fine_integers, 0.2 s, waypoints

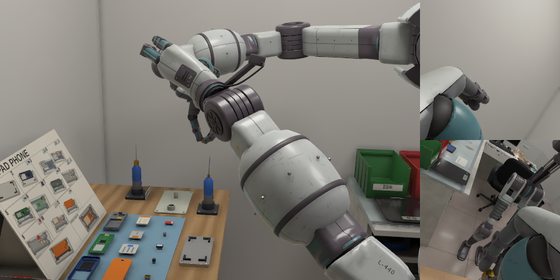R 653 -296 238, 1 1 -100, -98 18 -1, 5, tips 21 44 153, 34 69 154, 8 69 154. L 633 106 516, 16 -99 0, -89 -14 -43, 119, tips 21 14 152, 30 -130 154, 6 -130 154. Base. Camera 423 1155 630, 14 -95 -27, -99 -15 2
65318,-29573,23766,-19970,24068,52,469,2145,4392,15253,3362,6890,15433,846,6911,15388,63339,10567,51601,11089,-14754,16365,11900,2137,1350,15194,2993,-12956,15361,577,-13007,15449,0,0,0

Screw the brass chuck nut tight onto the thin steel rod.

64078,-28176,23666,-23702,20651,-33,0,2109,5091,15055,3264,6465,15281,912,6608,15268,63284,10603,51591,11096,-14755,16364,11900,2134,1348,15195,2993,-12955,15362,577,-13005,15450,9,0,2
